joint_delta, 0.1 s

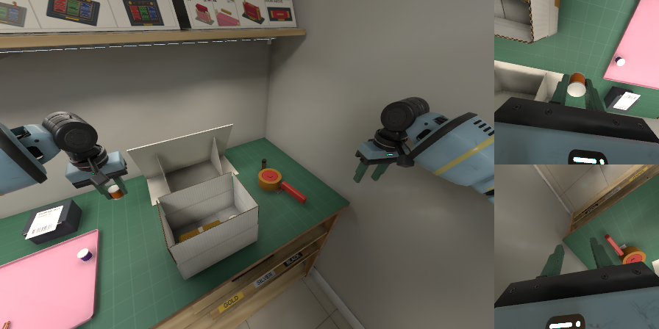R joints 85 53 -58 83 76 -104 21, 529 -399 245, 3 0 -100, -8 100 -1, 50. L joints 104 56 -89 95 84 -88 65, 517 352 237, 11 5 -99, -43 90 -1, 29. Torso joints 491. Base. Camera 134 -5 627, 78 -4 -62, -6 -100 0

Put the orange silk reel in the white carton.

R503501502502501498501500 L519442494506509488563471 T499 B500500500
